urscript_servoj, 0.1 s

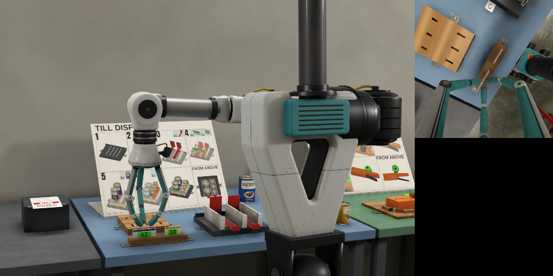R joints 91 3 -87 83 -94 93 87, 459 167 881, 0 0 -100, -99 11 0, 16, tips 0 -14 199, 13 7 199, -12 7 199. Torso joints 293. Base. Camera -893 672 1298, 89 -44 -14, -45 -89 2
servoj([1.5961, 0.0464, -1.5163, 1.4531, -1.6356, 1.6187, 1.5102])
rq_move(231)
set_thumb([0.000, -0.014, 0.199])
set_index([0.013, 0.007, 0.199])
set_middle([-0.012, 0.007, 0.199])
set_torso([0.293])
set_base([0.000, 0.000, 0.0000])

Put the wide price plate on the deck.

servoj([1.5689, 0.0475, -1.5365, 1.4558, -1.6603, 1.5888, 1.5032])
set_index([0.014, 0.008, 0.199])
set_base([0.000, 0.000, 0.0003])
